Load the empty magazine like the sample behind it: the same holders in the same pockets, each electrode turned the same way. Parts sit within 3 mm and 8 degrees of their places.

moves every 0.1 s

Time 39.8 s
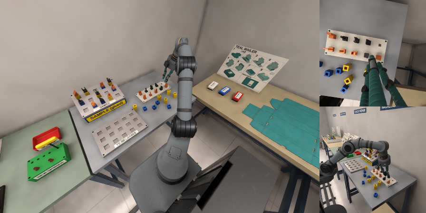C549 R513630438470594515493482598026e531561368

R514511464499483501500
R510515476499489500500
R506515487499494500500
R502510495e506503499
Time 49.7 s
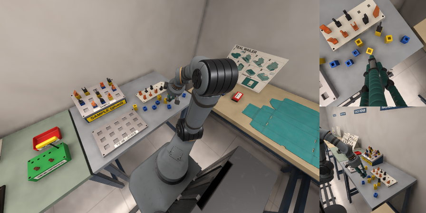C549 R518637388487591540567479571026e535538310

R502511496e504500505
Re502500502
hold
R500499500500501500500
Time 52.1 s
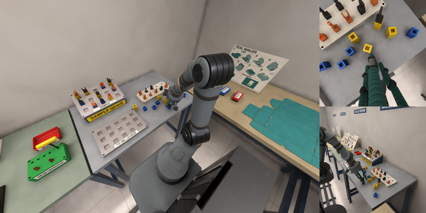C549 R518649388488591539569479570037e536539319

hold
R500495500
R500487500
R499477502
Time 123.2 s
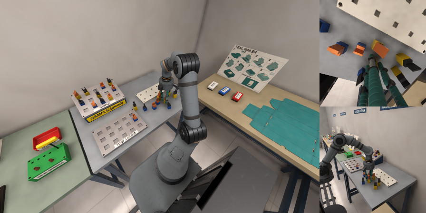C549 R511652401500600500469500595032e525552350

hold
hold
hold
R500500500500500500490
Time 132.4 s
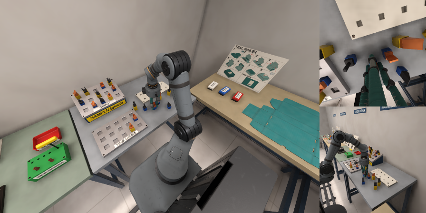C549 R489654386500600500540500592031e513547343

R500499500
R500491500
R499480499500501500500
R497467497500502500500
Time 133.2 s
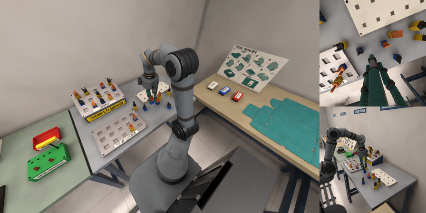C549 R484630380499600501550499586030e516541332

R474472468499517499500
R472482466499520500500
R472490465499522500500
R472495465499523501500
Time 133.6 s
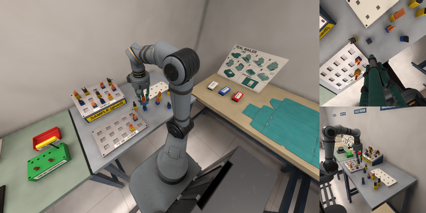C549 R472621366500600501573499568030e514539325

R472498466499523501500
R472500467499523501500
R473500467499524500500
R473500467499524500500
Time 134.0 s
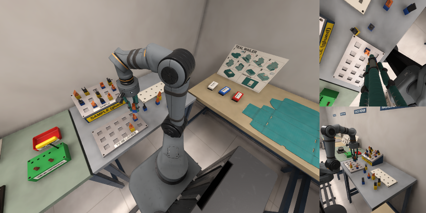C549 R460621351501600501593499538030e510539321

R473500467499524501500e489501500
R472500467499524501500
R473501466499523501500
R471505465499522501500
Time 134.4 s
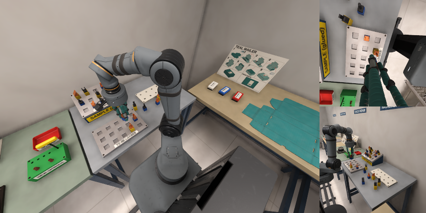C549 R448622337501600501600499503030e503539320

R471510465499522501500
R473517466499520501500
R475525469499516501500
R481533475500512501500
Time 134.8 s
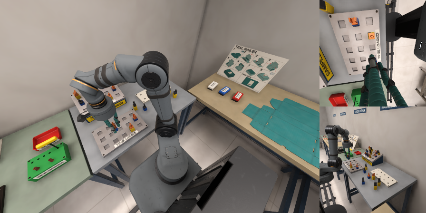C549 R436629322501600501596499474030e492540319

R488535484500508501500
R494528492499505501500
R498520498
R500510501
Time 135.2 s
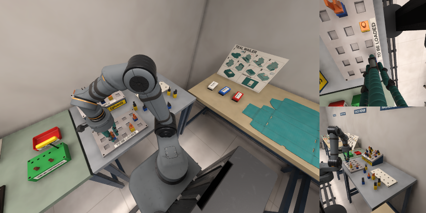C549 R432642318501600500594500466030e484541317

hold
hold
hold
hold
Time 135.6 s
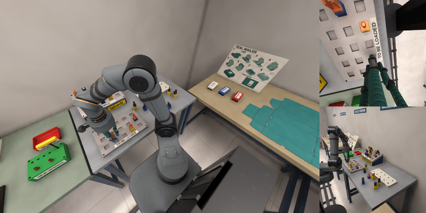C549 R432643318500600500594500466030e484542318

R501507501
R502513501
R501513500
R500510500
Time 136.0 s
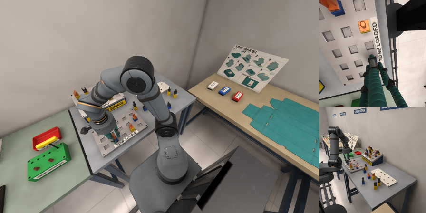C549 R433648318500600500594500466030e483542318

R500507500
R500505500
R500505500
R500505500
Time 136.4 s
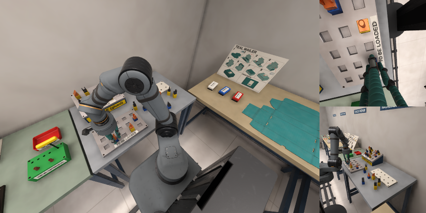C549 R433650318500600500594500466030e481543318

R500506501
R500505501
hold
hold
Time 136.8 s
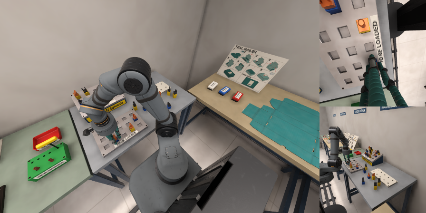C549 R433651318500600500594500466030e480543318

R499500500
hold
hold
hold
R500500500500500500500
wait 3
R500500500500500500510
R500500500500500500508
hold
hold
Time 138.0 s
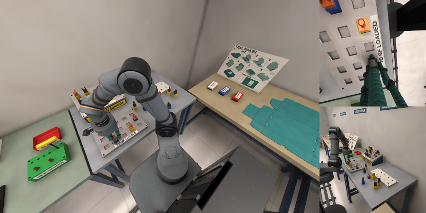C549 R433651318501600500594499466030e480543318

hold
hold
hold
hold
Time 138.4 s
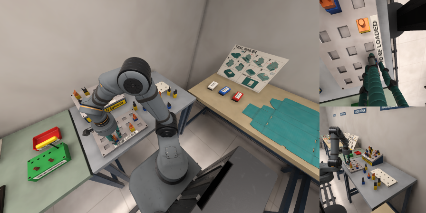C549 R433651318501600500594499466039e480543318

hold
R500495500
R500488500
R501477502500499500500
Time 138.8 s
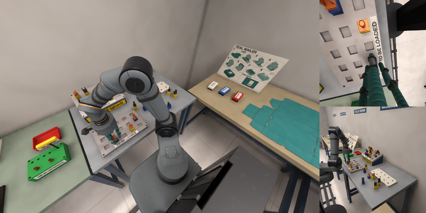C549 R433648318501600500594499466039e482543318

R503467503500498500500
R510462508500496500500
R519462516501493500500
R529469524501490499500
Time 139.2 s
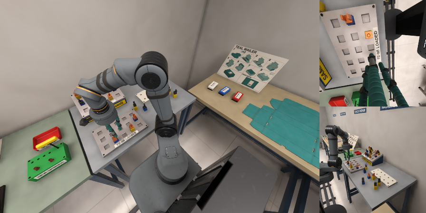C549 R439631323499600501596501474039e493539318

R535478530500486499500
R538487533500484499500
R539494532500483499500
R539498532501482499500
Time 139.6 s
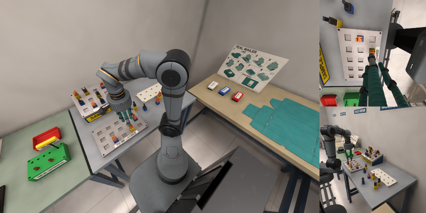C549 R455626336499600500600501498039e509538319

R538499531501482499503
R537500531501481499500
R537500530501481499500
R537500529501480499500
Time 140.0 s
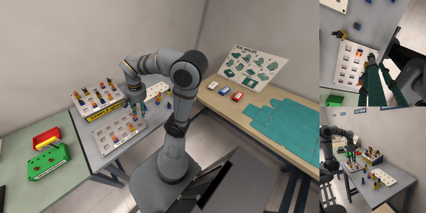C549 R472626350499600500596501526042e519538318

R536500529501480499500
R536500530501480499500
R536500529501481499500
R538500529501481498500
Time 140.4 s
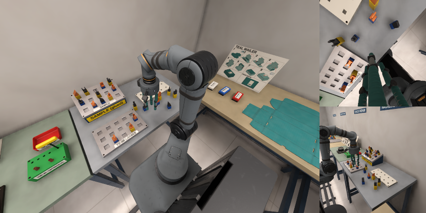C549 R488626362499600500584501554042e525538318

R537500530501481499500
R537500531501481499500
R538501532501482499500
R539504532501483499500
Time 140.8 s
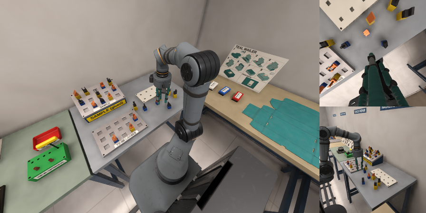C549 R505627376499600500566501575042e528539322

R539508532501484499500
R535513529501487499500
R529519525501490499500
R519521517501493499500
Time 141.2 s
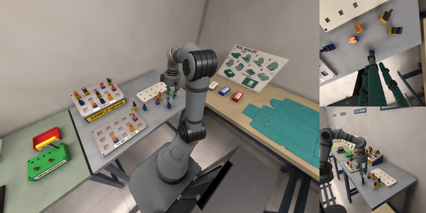C549 R519633387500600500551501586042e531542331

R509518509501496499500
R502512503
hold
hold
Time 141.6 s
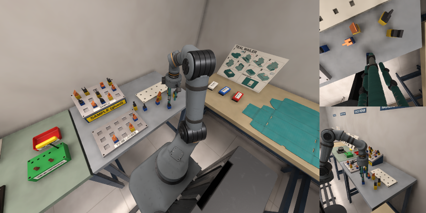C549 R521638389500600500549500587042e531543334

hold
hold
R499498499500503501500
R497495498500507501500
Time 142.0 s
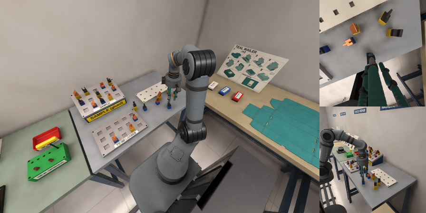C549 R520637388500600500552500585042e531543334

R496496497500511500500e501501497
R495499497500513500500
R496503497500511500500
R496505498500508500500
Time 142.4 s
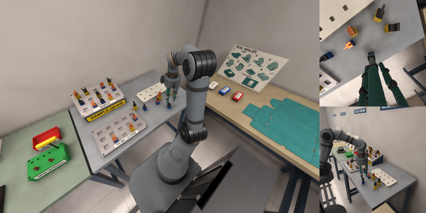C549 R518637387500600501566499575042e531543333

hold
hold
hold
R500507500500501501500
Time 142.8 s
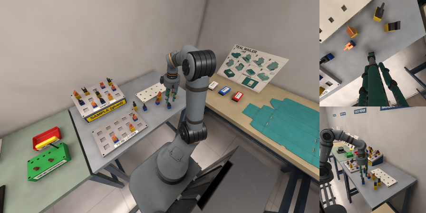C549 R518637387500600501567500574042e531543333

R500515500
R500523500499501500500
R499528501
R499527500
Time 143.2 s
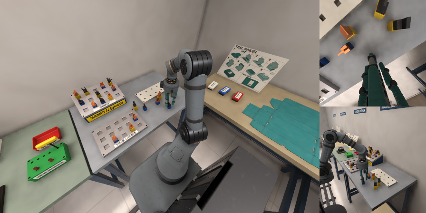C549 R518648387500600499568501573042e530544337

R500521500
R501514500
R501509499501500500483
R500504500
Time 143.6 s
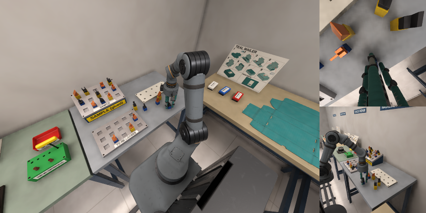C549 R518654387500600500568500573039e529546340

hold
hold
hold
hold
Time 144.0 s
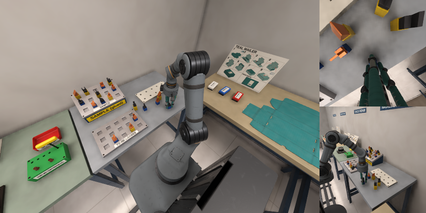C549 R518654387500600500568500573031e529546340

hold
R500499500500500500490
R500498500
R500491500
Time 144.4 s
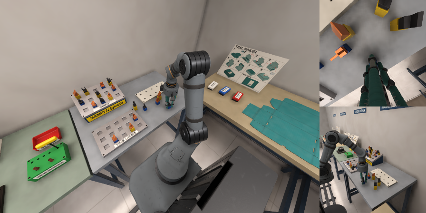C549 R518653387500600500568500573030e529546340

R499482500
R498469498
R496459496500499500500
R492453492499498500500
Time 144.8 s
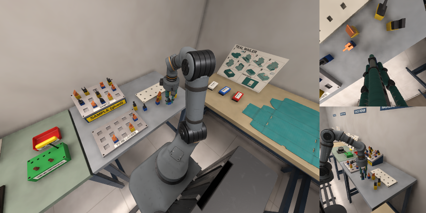C549 R517638386499600501568500574030e530543333

R486451488499498500500
R478454482499497499500
R471460476499496499500
R464471470499495500500
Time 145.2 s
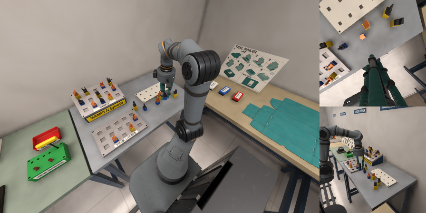C549 R506619377500600501564499577030e529539323

R459482467499494500500
R458492466499494500500
R456497465499493500500e495499495
R456499466499493500500
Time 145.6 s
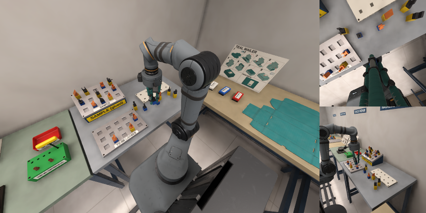C549 R487616363501600501556498583030e526538318

R457500466499493501500
R457500467498493501500
R457500467499492501500
R457501466499492501500
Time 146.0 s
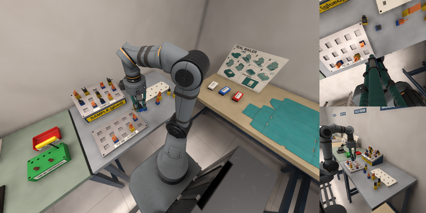C549 R468616348500600501546499589030e520538318

R458503465499493501500
R458509466499494501500
R459517466499495501500
R464528470499496501500
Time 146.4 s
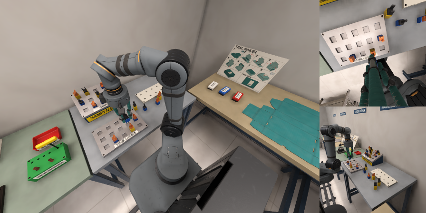C549 R450622334500600500539500592030e509539320

R472537477500496501500
R481540485
R490538491
R496529496499499501500
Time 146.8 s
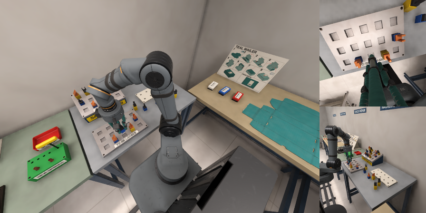C549 R443639327501600500536499593030e497540320

R499519500
R500510501
hold
hold
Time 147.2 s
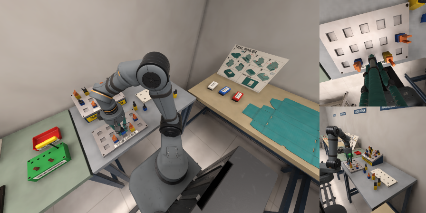C549 R443642327500600500535500594030e494541320

hold
R501506499501499501500
R501512498
R501513498
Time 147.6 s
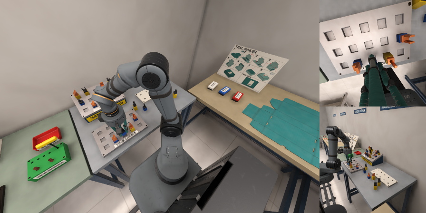C549 R443646327499600501534499594030e494541320

R500510499
R500508500
R500506500
R500505500
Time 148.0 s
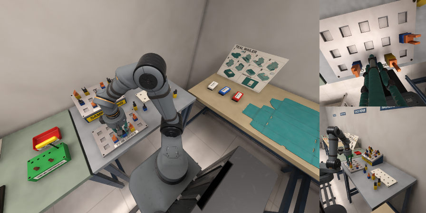C549 R443649327499600501534499594030e492542320

R500505500
R500505500
R501505500
R500503499
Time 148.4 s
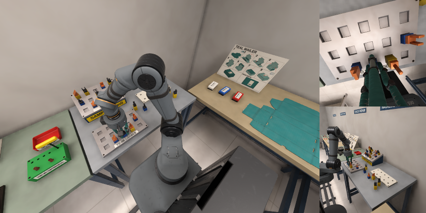C549 R443651327499600501534499594030e491542321

hold
hold
R500500499500499500510
R500500500500500500508
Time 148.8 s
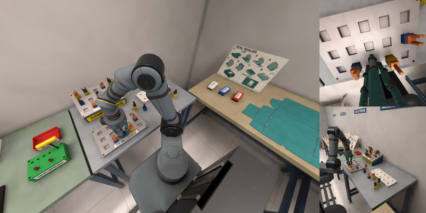C549 R443651327499600501534499594036e490542321

R500500500500500500500
hold
R500498500
R500490500
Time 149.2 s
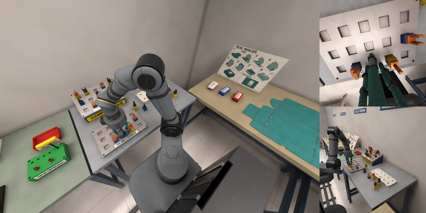C549 R443651327499600501534499594038e491542321

R500481500
R501469501
R502460502500499499500
R506453505500497499500
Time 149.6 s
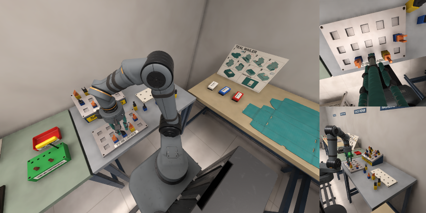C549 R443636327499600501533500594038e497540320

R510453510500496499500
R515463516500496500500
R521478521500495499500
R528491529500492499500
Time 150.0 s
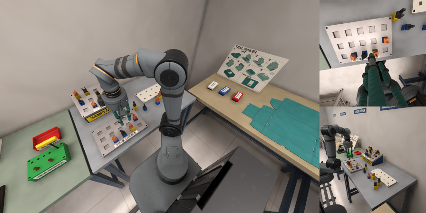C549 R451622335498600500526500597038e507538320

R532498535501489499500
R537500539501488499500
R538500540501487499500
R538500539501486499500
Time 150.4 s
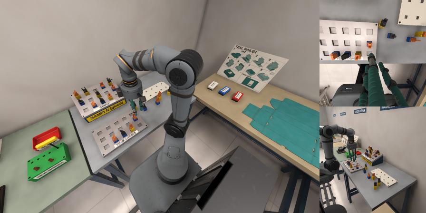C549 R467622352498600500507500600038e516538320

R537500539501485499503
R537500539501485499500
R538501539501485499500
R537501538501484499500
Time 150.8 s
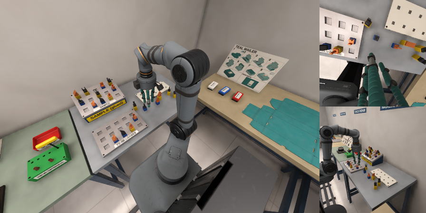C549 R484622368499600500484500599041e521539322

R537500537501484499500
R537500537502485499500
R537501538502485499500
R537501539501484499500e509508523
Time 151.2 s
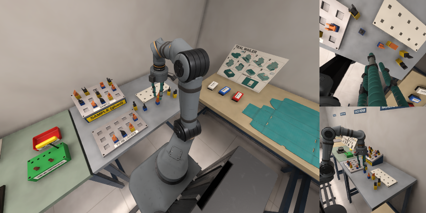C549 R500622385499600500461500592041e523541330

R537500539501485499500
R538501540501486499500
R539502540501486499500
R539505541501487499500
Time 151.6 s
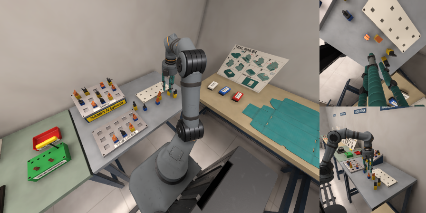C549 R517623402499600499442500581041e527546343

R538509540501488499500
R532515535501491500500
R525521528502493500500
R515521517502496499500
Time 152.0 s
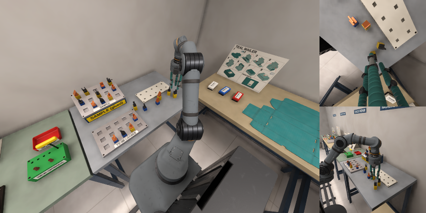C549 R530630415499600499432500573041e532554356

R506517507
R500509502501499499500
R499503501
R499500501501500500500
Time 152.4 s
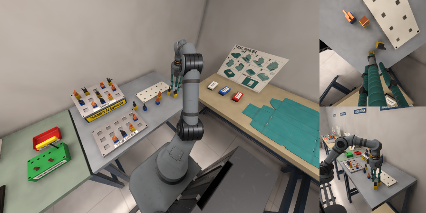C549 R531634417500600500431500573041e532555358

hold
hold
R500507500
R500516500500501500500
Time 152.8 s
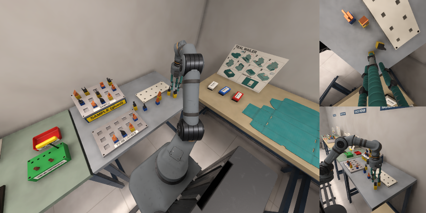C549 R531636417500600500431500573041e532555358

R500525500
R500530500
R500529500e504509504
R500523500
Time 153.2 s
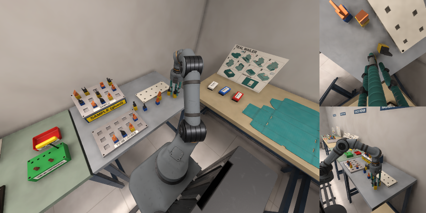C549 R531648416500600500432500573041e533558359

R501516500
R500510500500500500483
hold
R500501500
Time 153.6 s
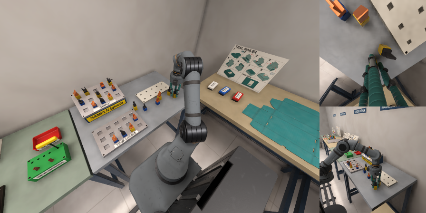C549 R531652416500600500432500573032e534560360

hold
hold
hold
hold
